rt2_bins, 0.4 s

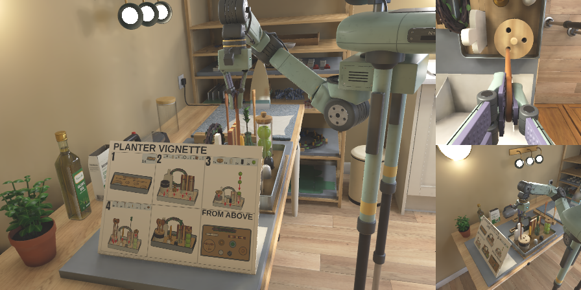R 444 308 352, -3 8 -100, -94 -34 0, 5. Base. Camera -116 1152 625, 56 -74 -37, -81 -58 -7

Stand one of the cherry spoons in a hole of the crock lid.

0 127 128 120 128 128 128 255 128 128 128
